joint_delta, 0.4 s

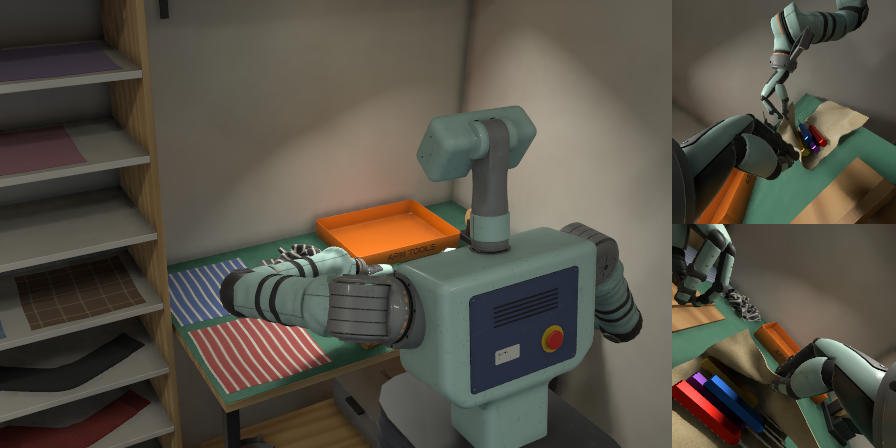R joints 11 43 -13 133 30 -74 59, 481 -246 85, 39 4 -92, 92 8 39, 0, tips 13 36 104, 19 43 106, 3 38 105. L joints 75 36 -77 91 114 -24 -35, 478 -96 76, 3 -42 -91, -8 90 -42, 0, tips 11 -39 101, 20 -38 104, 3 -42 106. Torso joints 197. Base. Camera -789 782 1013, 78 -44 -44, -49 -87 2

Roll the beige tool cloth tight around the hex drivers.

R378462498508275705475500t503527485i496479489m501490494 L498498503498504496497500t498503500i501498501m500500500 B500500500
